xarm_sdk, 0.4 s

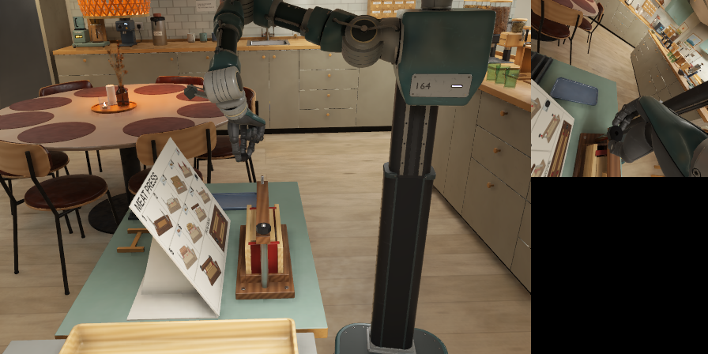R 171 -456 237, 0 0 -100, -97 26 0, 23, tips 15 23 124, 24 61 125, 6 62 126, -10 43 56, -22 42 51. Base. Camera 1227 -212 622, -91 -16 -38, -17 99 -2
arm.set_servo_cartesian([170.9, -456.5, 237.5, -180.0, -0.2, -105.1])
arm.set_gripper_position(208)
arm.move_thumb(15.4, 23.2, 124.4)
arm.move_index(24.1, 61.4, 125.1)
arm.move_middle(5.9, 61.9, 125.7)
arm.move_ring(-9.8, 42.6, 55.7)
arm.move_little(-22.1, 42.1, 50.7)
base.move(0.0, 0.0, 0.0)

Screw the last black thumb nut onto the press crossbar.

arm.set_servo_cartesian([151.7, -419.2, 205.3, -179.9, -0.2, -78.2])
arm.set_gripper_position(75)
arm.move_thumb(16.3, 39.1, 120.5)
arm.move_index(23.0, 54.1, 123.3)
arm.move_middle(6.2, 53.4, 121.9)
arm.move_ring(-9.9, 42.1, 56.1)
arm.move_little(-21.7, 42.2, 50.8)
base.move(-0.1, 0.1, 0.0)
